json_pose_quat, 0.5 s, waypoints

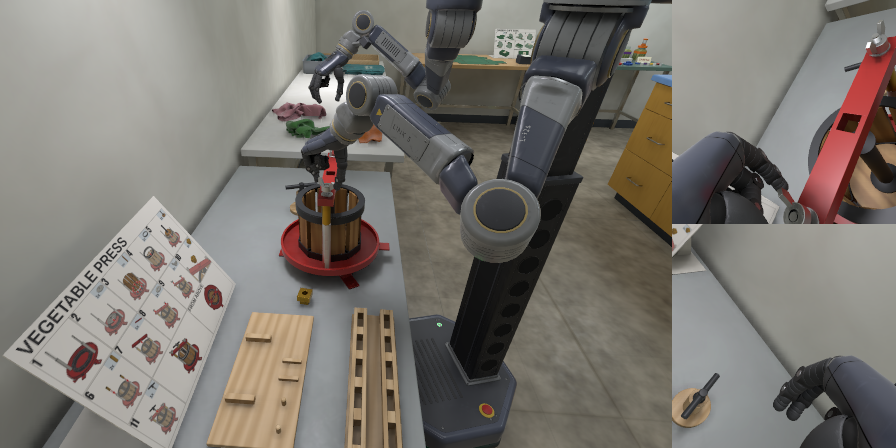R 340 -461 363, 0 0 -100, 99 12 0, 46, tips 15 16 124, 24 77 125, 7 77 125, -10 40 66, -22 39 60. L 425 6 304, 0 -1 -100, -64 77 -1, 27, tips 15 -18 124, 15 -75 125, 6 -45 63, -10 -43 56, -22 -42 51. Base. Camera 548 718 666, -17 -82 -55, -98 19 1
{"right": {"position": [0.340, -0.461, 0.363], "rotation": [0.001, -0.663, -0.748, -0.001], "gripper": 0.046, "thumb": [0.015, 0.016, 0.124], "index": [0.024, 0.077, 0.125], "middle": [0.007, 0.077, 0.125], "ring": [-0.010, 0.040, 0.066], "little": [-0.022, 0.039, 0.060]}, "left": {"position": [0.425, 0.006, 0.304], "rotation": [0.001, 0.338, -0.941, 0.004], "gripper": 0.027, "thumb": [0.015, -0.018, 0.124], "index": [0.015, -0.075, 0.125], "middle": [0.006, -0.045, 0.063], "ring": [-0.010, -0.043, 0.056], "little": [-0.022, -0.042, 0.051]}, "base": [0.000, 0.000, 0.000]}

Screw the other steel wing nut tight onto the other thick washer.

{"right": {"position": [0.341, -0.461, 0.363], "little": [-0.021, 0.039, 0.060]}, "left": {"position": [0.425, 0.006, 0.302], "rotation": [0.001, 0.338, -0.941, 0.000], "gripper": 0.026, "thumb": [0.014, -0.017, 0.124], "index": [0.015, -0.076, 0.125], "middle": [0.006, -0.044, 0.064], "ring": [-0.011, -0.042, 0.056], "little": [-0.021, -0.042, 0.051]}}
